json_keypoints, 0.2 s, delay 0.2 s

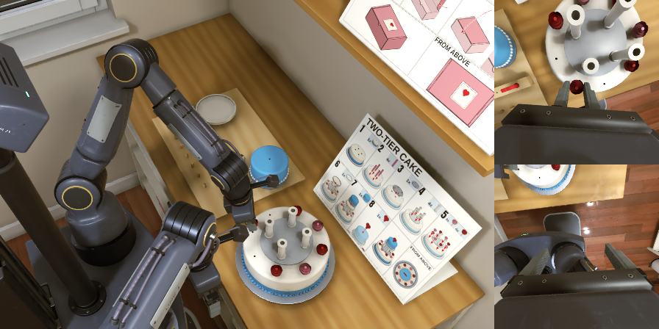R 200 -200 332, 0 0 -100, 0 -100 0, 110. L 412 -16 147, 21 -10 -97, -41 -91 0, 26. Base. Camera 95 -614 1238, 28 55 -78, 88 -47 -1
{"right": {"points": [200.1, -200.6, 452.5, 200.2, -135.4, 332.6, 200.2, -265.4, 332.4]}, "left": {"points": [386.9, -4.8, 264.1, 402.1, -37.5, 147.4, 421.0, 4.6, 147.1]}, "base": [0.0, 0.0, 0.000]}

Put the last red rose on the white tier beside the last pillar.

{"right": {"points": [200.0, -200.7, 452.5, 200.1, -135.4, 332.6, 200.1, -265.4, 332.3]}, "left": {"points": [388.1, -5.5, 255.8, 403.5, -37.6, 139.0, 421.9, 3.4, 138.8]}}
